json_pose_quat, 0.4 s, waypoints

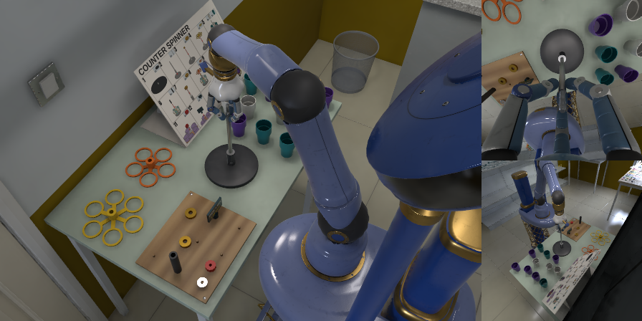R 463 -163 241, 0 0 -100, -74 -67 0, 11, tips 0 -14 147, 13 7 147, -11 7 146. Base. Camera -27 550 1156, 33 -51 -79, -86 -51 -2
{"arm": {"position": [0.463, -0.163, 0.241], "rotation": [0.000, -0.914, 0.406, -0.002], "gripper": 0.011, "thumb": [0.000, -0.014, 0.147], "index": [0.013, 0.007, 0.147], "middle": [-0.011, 0.007, 0.146]}, "base": [0.000, 0.000, 0.000]}

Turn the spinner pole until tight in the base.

{"arm": {"position": [0.462, -0.163, 0.241], "rotation": [0.001, -0.997, -0.078, -0.002], "gripper": 0.019, "thumb": [0.000, -0.017, 0.147], "index": [0.016, 0.008, 0.147], "middle": [-0.015, 0.009, 0.146]}}
